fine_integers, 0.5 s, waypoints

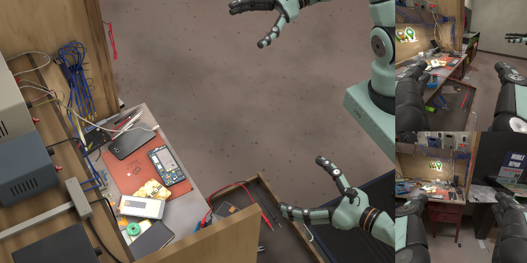R 335 -583 248, 99 0 -12, 1 -100 7, 151, tips 0 -88 177, 15 86 179, -15 86 179. L 519 12 251, 38 -91 -19, -91 -40 11, 151, tips 0 88 177, 15 -86 178, -15 -86 178. Camera 1133 664 1650, -26 -54 -80, -88 47 -3
33546,-58341,24797,23180,793,20563,15141,0,-8760,17701,1517,8631,17856,-1517,8631,17856,51879,1234,25074,16935,-9940,13006,15126,0,8785,17687,1517,-8591,17840,-1517,-8591,17840

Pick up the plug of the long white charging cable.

42692,-57730,22725,25429,1960,18371,11727,0,-7187,17615,1517,6614,17766,-1517,6613,17766,54356,-4383,23748,16761,-11699,13426,11731,0,7212,17701,1517,-6587,17847,-1517,-6587,17847
